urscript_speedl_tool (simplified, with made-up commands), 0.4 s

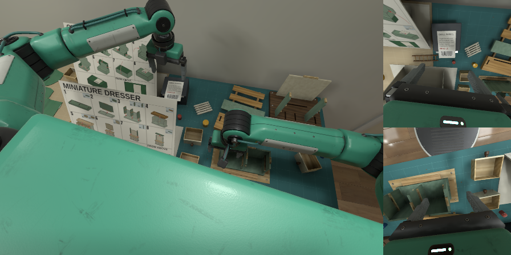R 122 628 227, 0 100 1, -98 0 21, 97. L -87 493 494, 0 100 0, 95 0 -32, 110. Base. Camera 725, 0 89 46, 100 0 0

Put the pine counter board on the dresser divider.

right: speedl(in_tool([-0.001, -0.002, -0.053, 0.00, 0.00, 0.00]), a=5)
right: rq_move(31)
left: speedl(in_tool([0.000, 0.000, 0.000, 0.00, 0.00, 0.00]), a=5)
left: rq_move(0)
set_base([0.000, 0.000, 0.000])
